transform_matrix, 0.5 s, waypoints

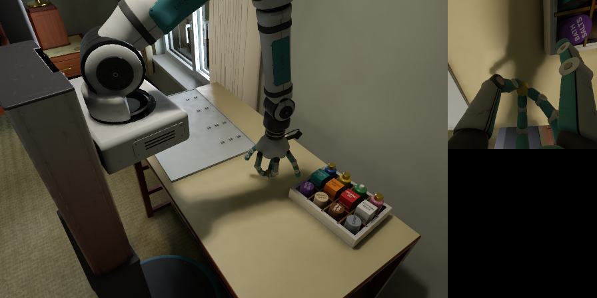R 445 -124 101, -2 0 -100, -90 -43 2, 18, tips 0 -16 146, 90 -29 145, 10 14 146, -10 14 146, -91 -29 145. Base. Camera -123 -594 799, 48 60 -64, 78 -62 0
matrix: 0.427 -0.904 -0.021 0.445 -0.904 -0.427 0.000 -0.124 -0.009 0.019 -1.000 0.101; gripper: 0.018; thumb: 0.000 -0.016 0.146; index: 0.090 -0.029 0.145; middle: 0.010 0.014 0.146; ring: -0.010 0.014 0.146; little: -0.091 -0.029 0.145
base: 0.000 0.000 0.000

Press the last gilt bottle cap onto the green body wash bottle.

matrix: 0.106 -0.994 -0.039 0.564 -0.994 -0.105 -0.006 -0.265 0.002 0.040 -0.999 0.130; gripper: 0.003; thumb: 0.000 0.005 0.133; index: 0.090 -0.030 0.145; middle: -0.002 -0.003 0.134; ring: 0.001 -0.002 0.134; little: -0.090 -0.029 0.145
